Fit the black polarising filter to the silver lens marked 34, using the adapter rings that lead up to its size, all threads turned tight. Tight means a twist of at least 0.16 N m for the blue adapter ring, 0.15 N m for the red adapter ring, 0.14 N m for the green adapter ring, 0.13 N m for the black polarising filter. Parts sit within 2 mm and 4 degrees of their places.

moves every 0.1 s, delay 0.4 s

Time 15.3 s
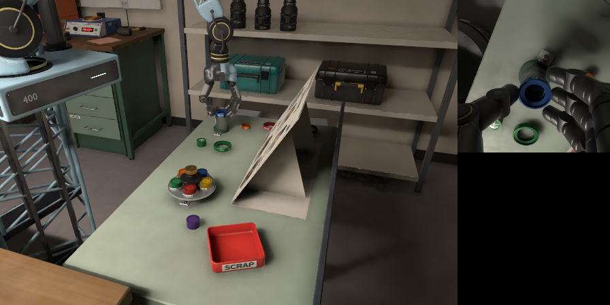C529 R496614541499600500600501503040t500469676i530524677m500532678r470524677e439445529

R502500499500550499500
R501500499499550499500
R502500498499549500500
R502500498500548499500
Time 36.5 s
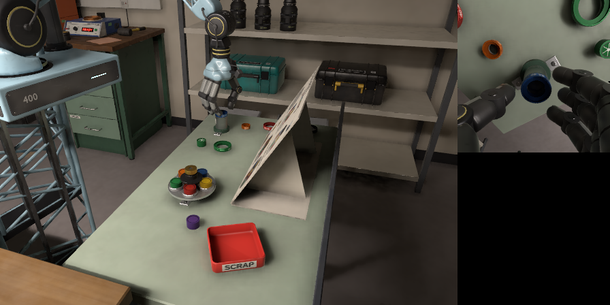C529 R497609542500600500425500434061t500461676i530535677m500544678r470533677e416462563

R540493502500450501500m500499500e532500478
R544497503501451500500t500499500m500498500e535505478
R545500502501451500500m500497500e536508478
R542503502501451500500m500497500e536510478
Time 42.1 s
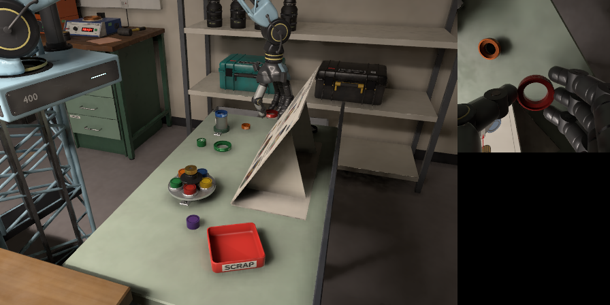C529 R541615544500600500584500554047t500467676i530527677m500537679r470526677e461466525

R494482498500452500500
R488480499501449501500t500507498m500490498
R482479499501449501500t500506499i500501500e494478475
R475482498500448500500t500505499m500491498r500501500
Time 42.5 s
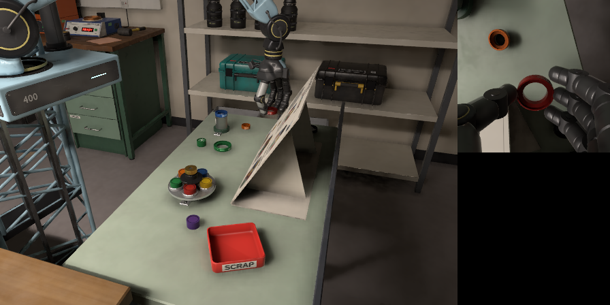C529 R541611544500600500564500577047t500466676i530527677m500536679r470527677e460463523

R468487499500448500500
R463492498500447501500
R461495497500446501500m500489498
R459498497500446501500
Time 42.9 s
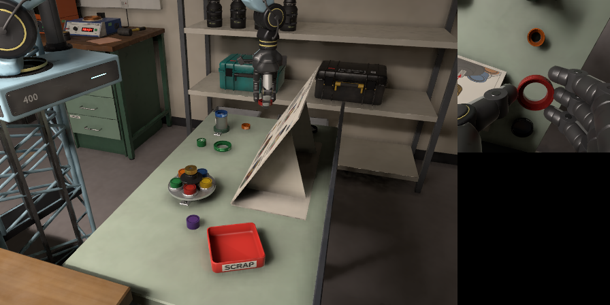C529 R533602543501600500481500598047t500466676i530527677m500536679r470526677e458452509

R459499498500446501500e494487478
R463501498500445501500t500506498e496490480
R467502498501445501500e500494479
R472503498500446501500m500489497r500499500
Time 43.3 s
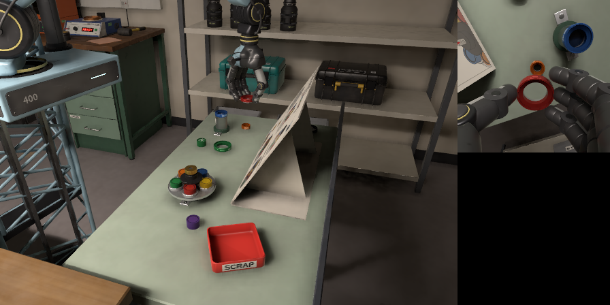C529 R516600542501600500415501553047t500466676i530527677m500536679r470527677e455444498

R479504498500448501500t500507499i500499500m500488497
R486506500500457501500t500508498i500498500r500498500
R492506499501470501500t500509498m500488497e514510478
R496504500501485501500e511508482
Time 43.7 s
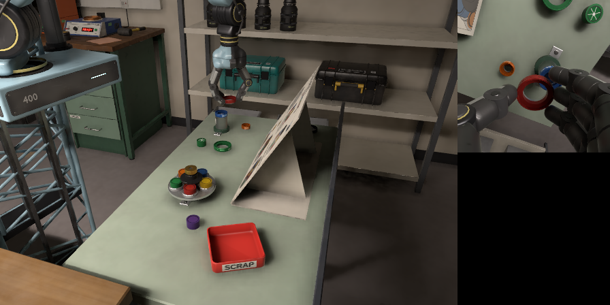C529 R501601541501600500404501473047t500466676i530528677m500536679r470527677e454440489

Rt500508498m500489498e505504492
Ri500501500m500490498r500501500
R499500500500500500500t500507499
R500500499t500506499
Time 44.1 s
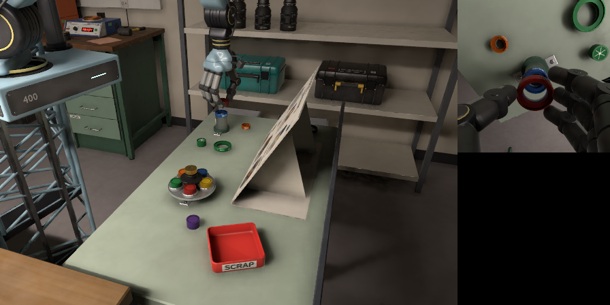C529 R497603541500600500427500432046t500466676i530526677m500536679r470526677e458442483

Rm500490498
R500503500
R499506500m500489498e506506497
R499509500e509509495
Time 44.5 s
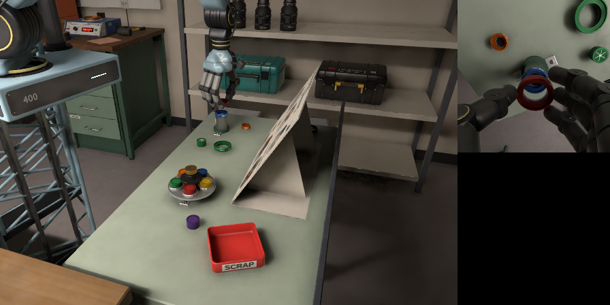C529 R497603541500600500428500431047t500466676i530526677m500536679r470526677e459443481

R499511499e509510497
R500510500e507508500
R500508500
R500506500
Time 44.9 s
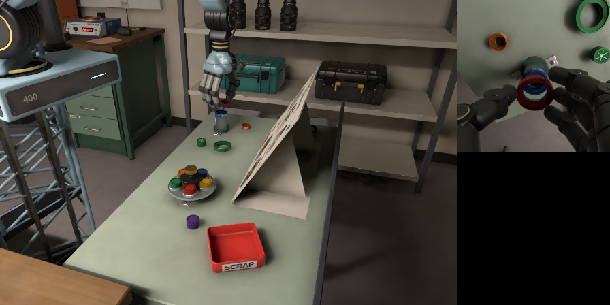C529 R497605541500600500428500431047t500466676i530527677m500536679r470526677e460445481

R500504500
R500503500
R500502500
Rt500506499m500491498
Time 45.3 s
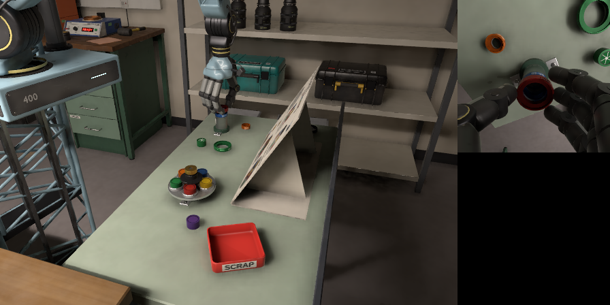C529 R497609541500600500428500431047t500466676i530527677m500536679r470526677e463448480

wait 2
R500501499500512500500
R500501499500525500500m500489498
R499501499499538500500
R499501499499548500500
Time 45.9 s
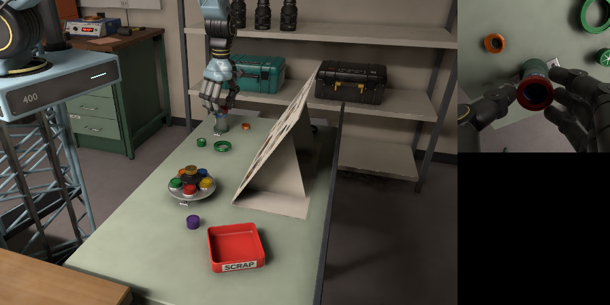C529 R497610541500600500428500431047t500466676i530527677m500536679r470526677e464449481

R499501499500552500500
R499501499500553500500
R499501499499554500500e485493530
R498501499499554500500m500491498
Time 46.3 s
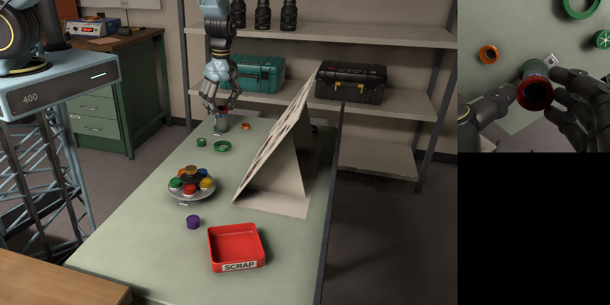C529 R497610541500600500409500459047t500466676i530527677m500536679r470526677e461447485

R498501500499553500500
R499501499499553500500m500490498
R499501500499553500500
R498501500499553499500
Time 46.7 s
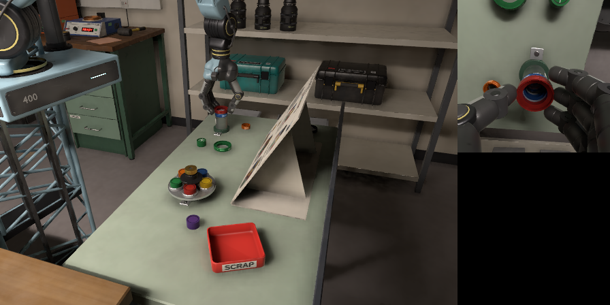C529 R497610541500600500407500537047t500466676i530527677m500536679r470526677e456444495

R499501500500553499500e485499528
R499501500500553500500
R499501501499553500500
R499501501499554500500
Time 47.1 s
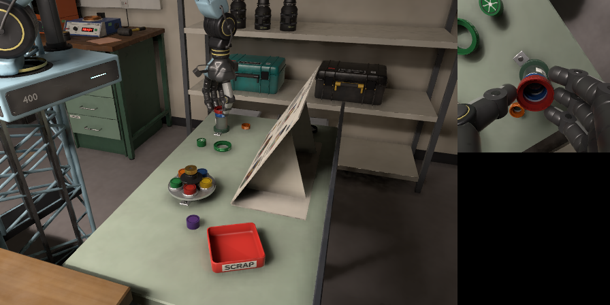C529 R496610541500600500471500596047t500466676i530527677m500536678r470526677e449441508

R499501501499554500500
R500501500500553500500
R500501500500553499500
R500501501499553499500e483506529
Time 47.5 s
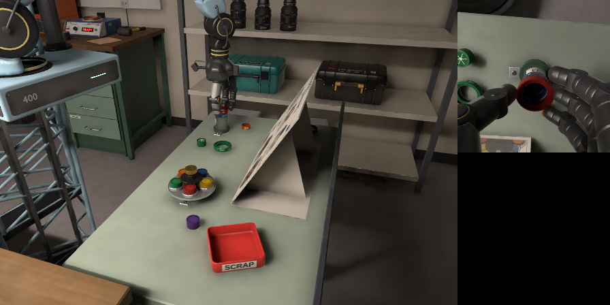C529 R496610541500600500539500592047t500466676i530527677m500536678r470526677e444441516

R500500501499553500500
R500500501500553500500
R501501500500554499500
R501501500499553499500e483511529
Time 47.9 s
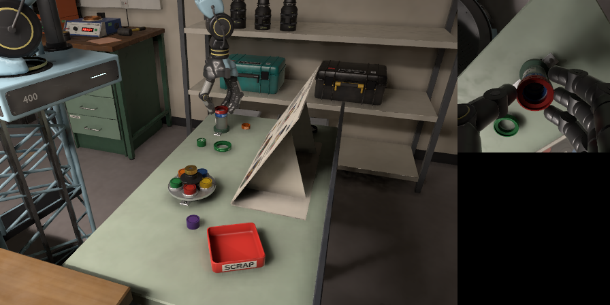C529 R496610541500600501593500536047t500466676i530527677m500536678r470526677e438442526

R501500500499551500500
R501500499500550500500
R501500499500549499500e485513525
R501500499499548499500
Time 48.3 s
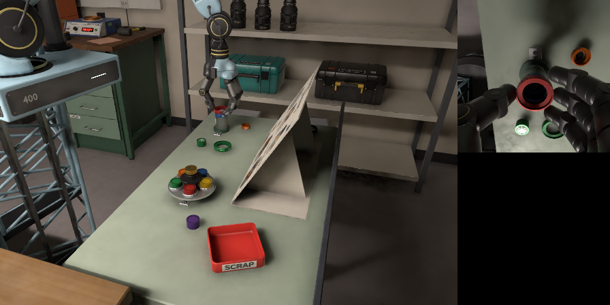C529 R496610542500600500585500448047t500465676i530527677m500535678r470526677e430447540

R500500500499547500500
R501500499500546500500
R501500499500546499500e487514520
R500500499499546499500
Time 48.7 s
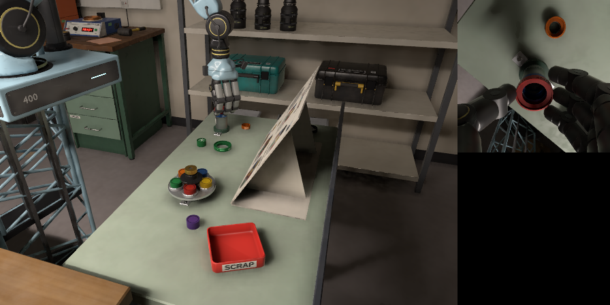C529 R496610542500600500535500406047t500465676i530527677m500535678r470526677e425450547

R500500499499545499500
R500500499500544499500e489515518
R500500499500544500500i500501500m500492498r500501500
R500500499500539500500
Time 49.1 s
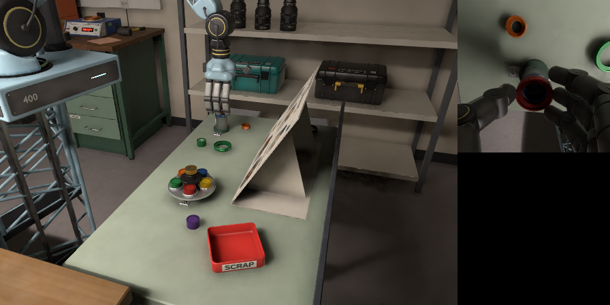C529 R497610542500600500465500406047t500465676i530527677m500535678r470526677e420456556

R500500499500532500500
R500500499500521500500m500489498e494509508
R500500500
hold
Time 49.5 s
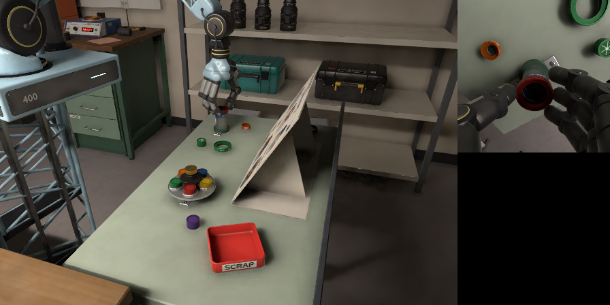C529 R497610542500600500414500449047t500465676i530527677m500535679r470527677e415463564

hold
R500500500500499500500t500504499m500493499
R500500500500497500500t500501500m500498500
R500500500500495500500t500499500m500501500
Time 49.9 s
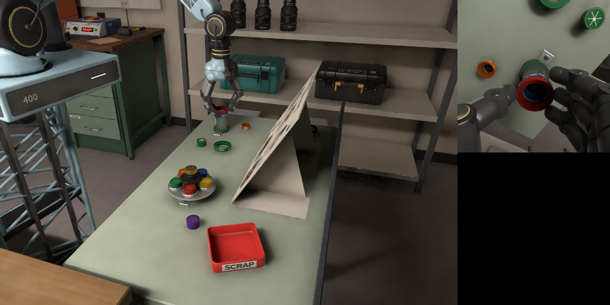C529 R497611541500600500402500480047t500466676i530528677m500536678r470527677e413466567

R500500500500493500500i500501500r500501500
R500500500500485500500t500499500i500502500m500501500r500502500
R500500500500476500500t500498500
R500499500500466500500t500496500i500504500m500504500r500504500e506489490
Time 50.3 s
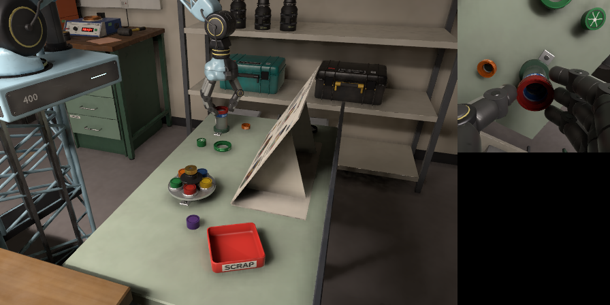C529 R497611541500600500403500478048t500466676i530528677m500536679r470527677e413466567

R499500500500459500500t500493499i500510500m500507499r500510500
R499500500500456500500m500506499r500510500
R500499500500455501500t500496500i500508501m500502500e511486483
R500499500500455501500m500499500r500504501
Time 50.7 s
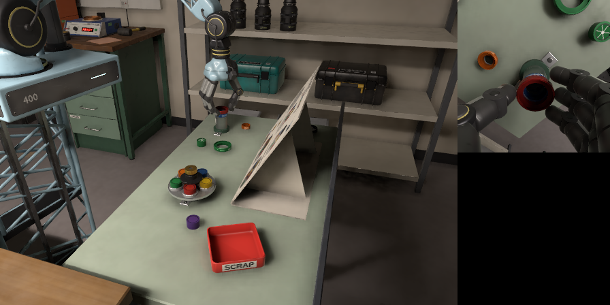C529 R497611542500600500410500456051t500464676i530529677m500538679r470529677e415464565

R499500501501454500500m500497500e511487482
R499500500501453500500m500497500
R498499499500453501500
R499499500500452501500
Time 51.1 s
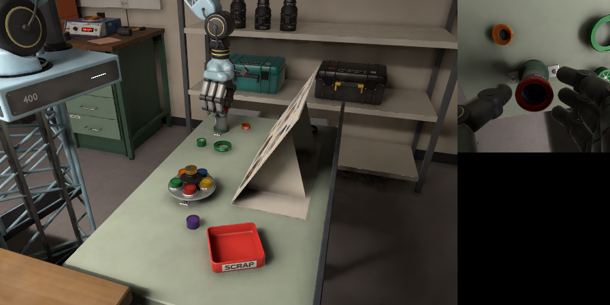C529 R497611542500600500455500410062t500458676i530538678m500544678r470538677e419458558

R499500500500451500500
R499500499501451500500e513489478
R498500499501451501500
R499499499500450501500
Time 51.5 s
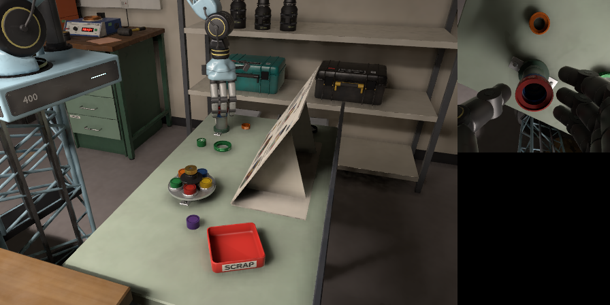C529 R496611542500600500525500403060t500457676i530540678m500541678r470540678e424452550

R500499499500449501500
R500500499500447501500
R499500499501446501500
R499500499501447500500
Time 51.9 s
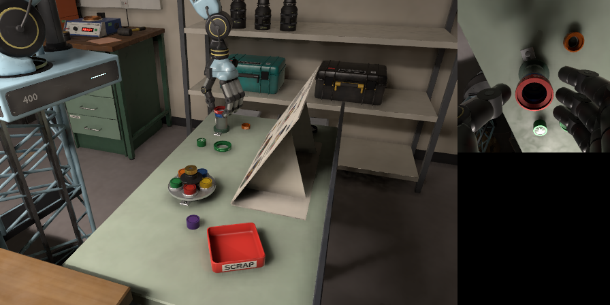C529 R496611542500600500584500446060t500457676i530540678m500540678r470540678e430447540

R500499498501447500500e513495477
R500499499500447501500
R500500499500446501500
R501500499501446501500
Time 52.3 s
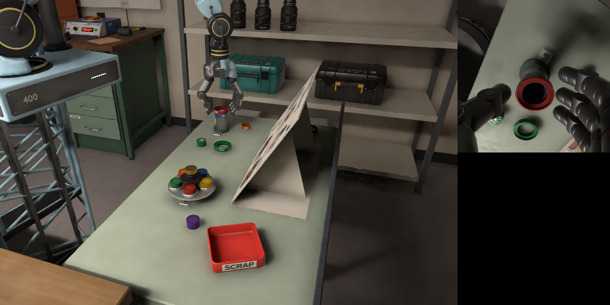C529 R496611541500600500597500524060t500457676i530540678m500540678r470540678e437443529

R501500499501447500500
R501500499500447500500
R500500500500447500500e513501478
R501500500501447501500
